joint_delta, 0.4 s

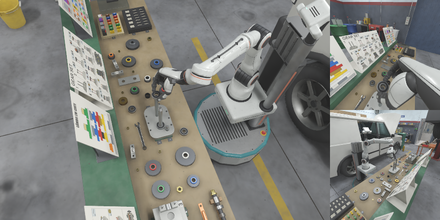R joints -27 6 82 -73 97 89, 655 112 1059, 46 8 -88, 18 -98 0, 23, tips 23 36 176, 22 97 178, 9 64 89, -15 61 79, -31 60 72. Torso joints 286. Base. Camera 824 801 2060, -15 -50 -85, -96 28 1

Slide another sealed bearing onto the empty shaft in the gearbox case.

R500495536508472534485t502515496i502486497m500500500r500500500l501500500 B500500500
